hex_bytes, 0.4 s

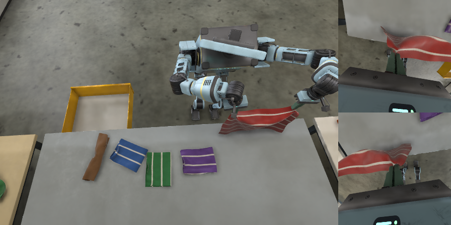R 309 914 454, 25 97 -1, -97 25 -3, 2. L 630 917 476, -18 98 -2, -98 -18 -5, 2. Base. Camera 2000, -4 89 45, 100 5 0

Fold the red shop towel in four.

9C985093F7B0891800FFF9CB7C493E8518AA802FFF800800800
